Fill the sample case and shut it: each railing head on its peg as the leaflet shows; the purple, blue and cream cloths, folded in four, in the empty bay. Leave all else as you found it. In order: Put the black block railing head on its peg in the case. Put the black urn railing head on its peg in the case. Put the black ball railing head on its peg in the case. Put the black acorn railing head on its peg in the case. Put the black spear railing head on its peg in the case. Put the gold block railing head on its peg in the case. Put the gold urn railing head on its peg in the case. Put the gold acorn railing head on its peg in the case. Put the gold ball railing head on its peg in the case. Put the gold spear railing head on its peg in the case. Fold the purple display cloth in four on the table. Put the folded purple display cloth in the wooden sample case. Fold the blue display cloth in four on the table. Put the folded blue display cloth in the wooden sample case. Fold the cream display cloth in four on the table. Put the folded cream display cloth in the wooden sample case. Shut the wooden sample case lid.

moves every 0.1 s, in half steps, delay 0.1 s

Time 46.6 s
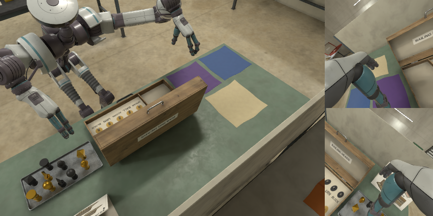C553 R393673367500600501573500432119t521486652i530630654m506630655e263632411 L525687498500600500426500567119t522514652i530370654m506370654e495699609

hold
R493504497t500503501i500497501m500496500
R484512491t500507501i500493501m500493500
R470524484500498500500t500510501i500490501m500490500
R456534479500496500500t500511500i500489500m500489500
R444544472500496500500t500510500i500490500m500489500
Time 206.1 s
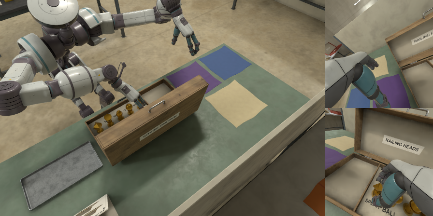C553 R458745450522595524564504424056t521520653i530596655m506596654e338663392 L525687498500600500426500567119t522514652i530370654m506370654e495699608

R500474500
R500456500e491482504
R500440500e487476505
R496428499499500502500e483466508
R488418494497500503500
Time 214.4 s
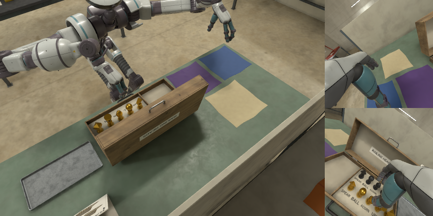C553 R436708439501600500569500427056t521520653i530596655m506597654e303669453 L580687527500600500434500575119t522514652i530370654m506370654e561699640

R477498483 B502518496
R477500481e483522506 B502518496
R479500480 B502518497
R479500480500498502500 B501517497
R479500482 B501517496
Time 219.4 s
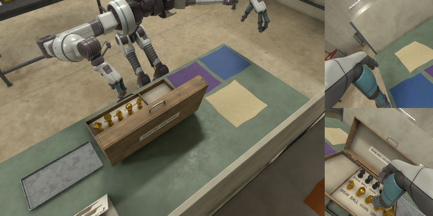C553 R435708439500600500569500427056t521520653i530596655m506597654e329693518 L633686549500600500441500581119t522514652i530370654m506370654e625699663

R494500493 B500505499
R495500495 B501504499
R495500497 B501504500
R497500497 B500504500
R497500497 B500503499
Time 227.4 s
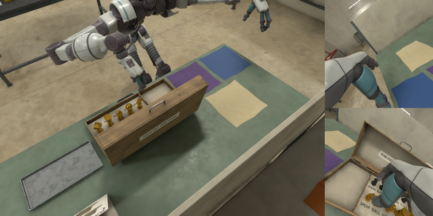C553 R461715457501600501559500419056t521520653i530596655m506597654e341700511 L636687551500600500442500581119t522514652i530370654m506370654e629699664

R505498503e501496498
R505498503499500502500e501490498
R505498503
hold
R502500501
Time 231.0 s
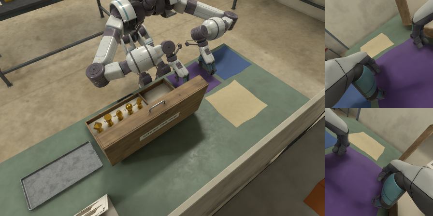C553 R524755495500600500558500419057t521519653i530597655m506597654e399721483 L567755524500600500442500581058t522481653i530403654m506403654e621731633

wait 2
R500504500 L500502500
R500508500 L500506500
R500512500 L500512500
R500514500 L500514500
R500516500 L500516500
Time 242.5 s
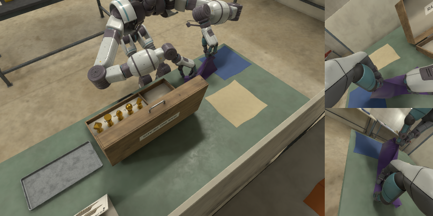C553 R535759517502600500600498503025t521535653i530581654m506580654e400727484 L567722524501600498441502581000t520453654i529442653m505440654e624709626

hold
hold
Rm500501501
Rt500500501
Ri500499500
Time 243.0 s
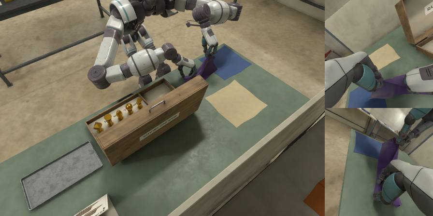C553 R535759517502600500600498503025t521535653i530581654m506581654e400727484 L567722524501600498441502581000t520453654i529442653m505440654e624709626

hold
R500508500
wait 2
R500508500501500496500t501503500i500499500m500498500
R498508500501500494500t500506500i500496500m500495500
R498508500501500494500m500494500
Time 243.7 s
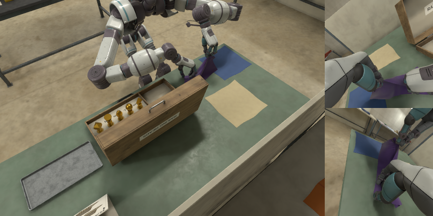C553 R535759517502600500600498503025t521535654i530580654m506581655e400727484 L567722524501600498441502581000t520453654i529442653m505440654e624709626

Rt501507499i500495500m500494499
R504510499500500498500t501508499i500495500m500494499
Ri500495500m500495500
Ri500495500m500495500
Rt500505500i500495500m500495500
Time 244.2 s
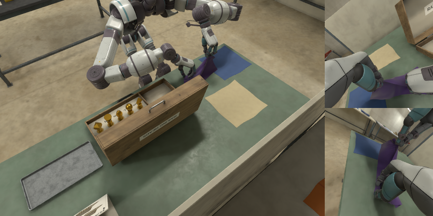C553 R535759517504600500600496503010t521542653i530573655m506572654e398728485 L567722524501600498441502581000t520453654i529442653m505440654e624709626

R500508498t500505500i500495500m500495500
Rt500505500i500495500m500495500
Rt500506500i500494500m500495500
Rt500507500i500494500m500495500
Rt500508499i500493499m500496500
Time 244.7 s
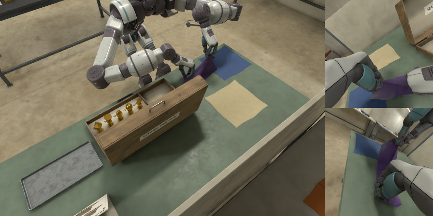C553 R535759517505600500600495503000t521545654i530567655m506565655e398728485 L567722524501600498441502581000t520453654i529442653m505440654e624709626

Ri500497499m500499500
Rt501514495i499491496m500496498
Rt502523491i499485494m501494496
R502508500t503529488i498480492m501491496
hold
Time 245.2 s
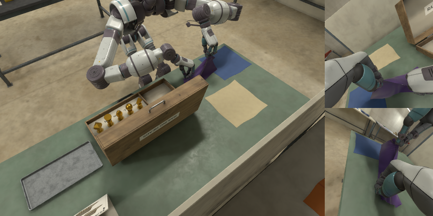C553 R535759517505600500600495503000t521552653i530563655m506560654e398728485 L567722524501600498441502581000t520453654i529442653m505440654e624709626

hold
hold
Ri494485493m501494496
hold
hold
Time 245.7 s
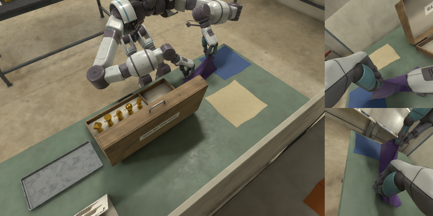C553 R535759517505600500600495503000t521554653i535558654m506559654e398728485 L567722524501600498441502581000t520453654i529442653m505440654e624709626

Ri493489495
hold
Ri493488494
R500502500i495485493
R500498500
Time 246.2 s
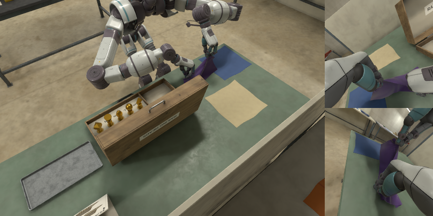C553 R535759517505600500600495503000t520556652i533560654m506560654e398728485 L567722524501600498441502581000t520453654i529442653m505440654e624709626

R500492500i499482492
R500486500
R498480499
R493478497
R488480494i501481492
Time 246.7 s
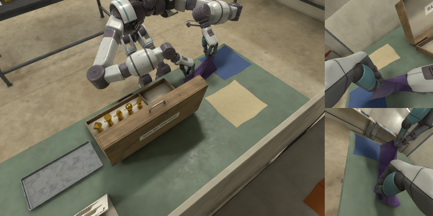C553 R535757517505600500600495503000t517555652i528562655m506562654e398727484 L567722524501600498441502581000t520453654i529442653m505440654e624709626

R487482495
R489486496t504496501i502502500m500503500
R491488496t503495501i500503500
R493492497t502495501i500503500m499504501
R496494499t502499500i500499500m499501501
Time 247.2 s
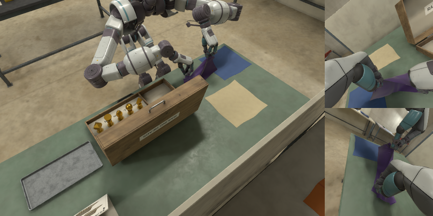C553 R532752516505600500600495503000t519555652i531564655m506563654e395724485 L567722524501600498441502581000t520453654i529442653m505440654e624709626

R498498499t501498500i500499500m499502501
Ri500499499
hold
Rm500499500
Rm500499500
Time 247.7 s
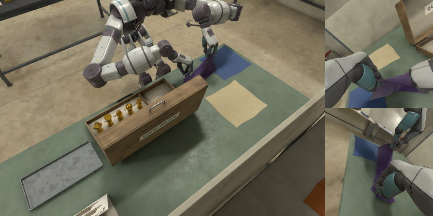C553 R531751516505600500600495503000t519552652i531565655m505565655e395724485 L567722524501600498441502581000t520453654i529442653m505440654e624709626

R502500500500504500500t501493501i501506501m500506500 L500500500500504500500
R502500500500510500500t501480502i501517502m500520503e501494498 L500502500500508500500
R504500499500516500500t502478501i501523501m501520500 L500504502500512500500
R505500497500522498500t501479500i499519500m501513499 L500506502500514500500
R507500494500526498500t500488499m501509498 L500506500500518500500
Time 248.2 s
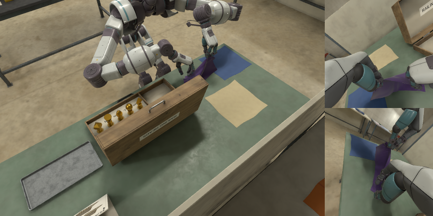C553 R532751515505600500600495494028t520534653i532583656m505583656e395723484 L567722524501600498447502585000t520453654i529442653m505440654e624710628

R507502494500530498500 L500508500500522500500
R507500496498532499500t500499500i499501499 L500508502500524500500
R507500496498532500500 L500510502498524500500
R509500496500532500500t501501501i499499500 L500508502498524500500
R509502494500532498500e528502496 L500508500500522502500
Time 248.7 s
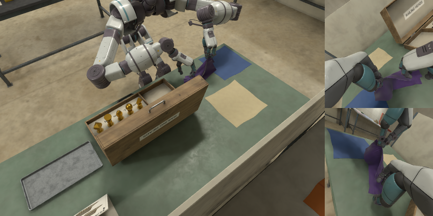C553 R534751514506600498594494466043t520526653i530590655m506589655e399725484 L567725524501600498466502594000t520453654i529442653m505440654e625713633

R507502494498532499500i500499500e530500495 L500506500500520502500
R507500494498532500500 L500506500500516500500
R507502496498532500500 L500504500500510500500
R509502496498532499500 L500502500499508502500
R509502494498532499500
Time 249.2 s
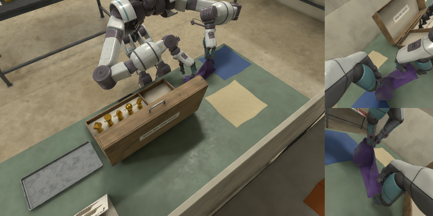C553 R536752512506600495579493439042t521527653i530589655m506589655e408727483 L567726524500600498480502598000t520453654i529442653m505440654e626714637

R507502496500532500500 L500500500500500500500
R507502496500530500500e545502498
R507504494498528500500e543500498
R507504494498526500500e539504499
R505508497498524500500e537508502
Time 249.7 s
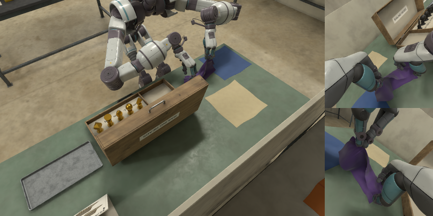C553 R538752511505600493559492420042t521527653i530589655m506589655e419728482 L567726524500600498481502598000t520453654i529442653m505440654e626715637

R506508499500522500500e533508501
R505510497500518500500
R503516497498514500500
R502522500498508500500
R500524500500504500500
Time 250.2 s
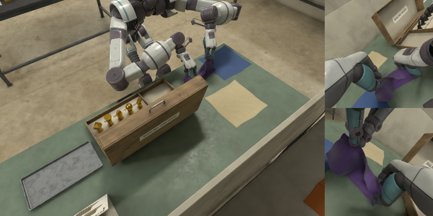C553 R539756510504600492544491411042t521527653i530589655m506589655e426731483 L567726524500600498481502598000t520453654i529442653m505440654e626715637

R500520500
R500516500
R500514500
hold
hold
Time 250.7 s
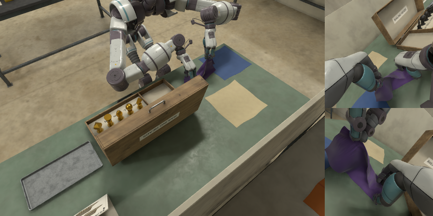C553 R539758510504600492543491410041t521528653i530589655m506589655e426733484 L567726524500600498481502598000t520453654i529442653m505440654e626715637

Rt501499500
hold
Rt501499500
L501502498
hold
L501502498
hold
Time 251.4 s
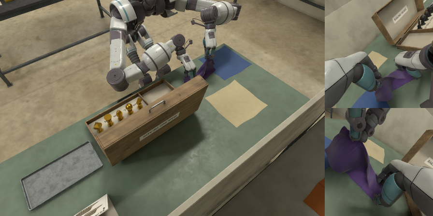C553 R539759510504600493543492410041t521527653i530589655m506589655e426734484 L567726524500600498481502598000t520453654i529442653m505440654e626715637

Rt502498501
Rt502496501i500503500m500502500
R500512500t502491501i500506500m500506500
R499512502t502486501i500509500m500509500
R499512504t502481500i500511500m500511500
R497512507500500502500t502475500i500511500m500511500
Rt502473499i500510500m500510500
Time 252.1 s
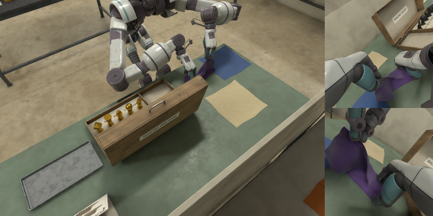C553 R539758510504600493543492410055t522523653i530598655m506598655e426734484 L567726524500600498481502598000t520453654i529442653m505440654e626715637

R497512505t501476499i500507500
R497512505t501483498
R497512507t501491499
Rt500509501i500496500m500497499
R499510504498498499500t500524502i499489500m500494499
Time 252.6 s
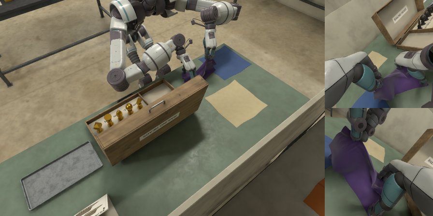C553 R538759511503600494543494410093t522494652i530608655m506608655e427734484 L567726524500600498481502598000t520453654i529442653m505440654e626715637

R499510504t501534501i499483499m500491499
R499510502498500499500t501533500i500485499m500492500
R499512502t501521499m500492500
R499510502498500500500i500494499m500491499
Rt500502500i500496500m500491500
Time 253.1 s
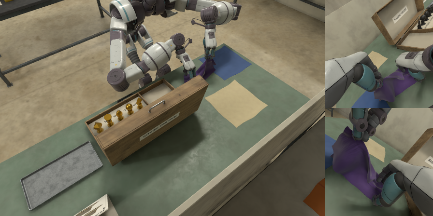C553 R538759513503600495543494410047t521526653i530590654m506597654e427734484 L567726524500600498481502598000t520453654i529442653m505440654e626715637

Rm500493500
Rt500499500m500495501
Ri500498500m500496500
Rt500498500
Rm500498500
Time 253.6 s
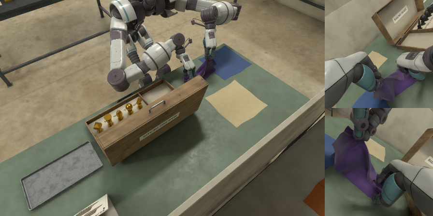C553 R537759513502600495543494410038t522528652i530586654m506587654e427734484 L567726524500600498481502598000t520453654i529442653m505440654e626715637

hold
Rt500498501i500500501
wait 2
Rt500499501i500499500m500499501
hold
R500508500498498499500m500499500
R498508500496498499500i500501500m500501500
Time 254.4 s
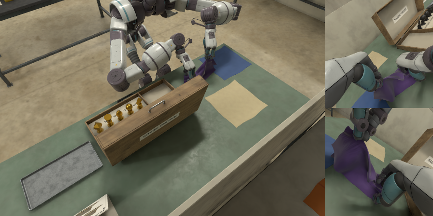C553 R537759513502600495543494410036t522528653i530584655m506584655e427734484 L567726524500600498481502598000t520453654i529442653m505440654e626715637

R497508503493498497500t500498500i500504500m500504500e494496499
R497506505491498496500i500505500m500506500
R496506507488496494500i500504500
R492504508486494493500
R490504511486492493500t499495501
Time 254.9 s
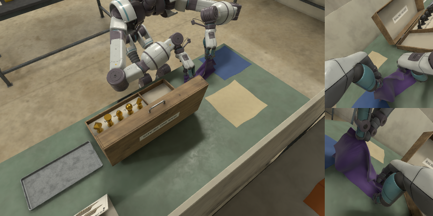C553 R537758514506599489545488411039t522529653i530589655m506589655e426733484 L567726524500600498481502598000t520453654i529442653m505440654e626715637

R489504513488490494500t498494501
R487504513493486496500
R487506513496482499500t498493501
R487506513498482500500t498492501
R487506513500482500500t498491501e463490498
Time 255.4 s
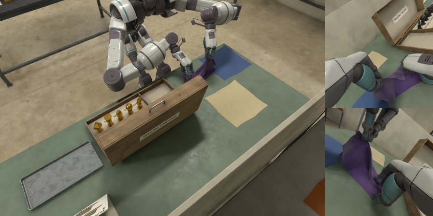C553 R535758516512598482553478418039t522530653i530589655m506590655e420733484 L567726524500600498481502598000t520453654i529442653m505440654e626715637

R487506513500480500500t498491501
R487506513500480500500t498490501
R487508513500482500500
R487508513500482500500
R489508513500480500500t499491501
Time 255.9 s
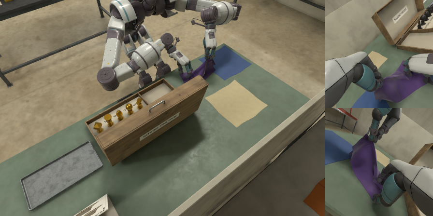C553 R532758520515598484566478428041t521528653i530589655m506590655e411731483 L567726524500600498481502598000t520453654i529442653m505440654e626715637

R488508511500482500500t499490501
R487508513500482500500
R487508513500482500500
R489508513500482500500t499489501e460490503
R490508509500484500500
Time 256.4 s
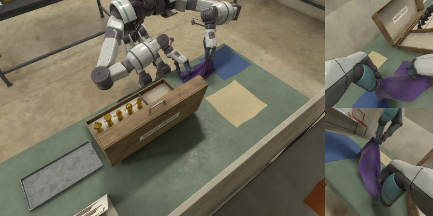C553 R529758523517598486577478439042t521527653i530589655m506590655e403729484 L567726524500600498481502598000t520453654i529442653m505440654e626715637

R492508508500486500500t500489501
R495510505500490500500
R497510503500494500500
hold
hold
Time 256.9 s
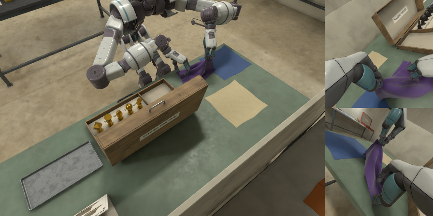C553 R527757525518598488582479448043t521526653i530589655m506590655e397727485 L567726524500600498481502598000t520453654i529442653m505440654e626715637

hold
hold
hold
hold
hold
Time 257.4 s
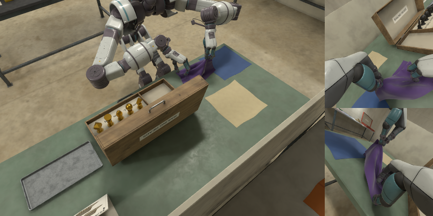C553 R527757525517598488583479448044t521526653i530589655m506590655e397727485 L567726524500600498481502598000t520453654i529442653m505440654e626715637

Rt501492502
hold
hold
Rt501492501
hold
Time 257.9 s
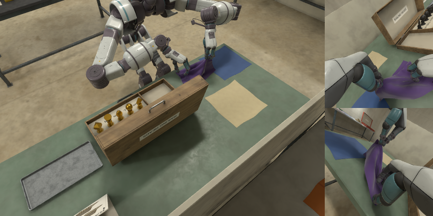C553 R527757525517598488583479448043t521526654i530589655m506590655e397727485 L567726524500600498481502598000t520453654i529442653m505440654e626715637

Rt501492500
R498512500500498498500
R499510502500494498500 L500502498
R499510502499490496500 L499506496
R499510504499488496500 L499508496
R497508505499484496500 L499508496
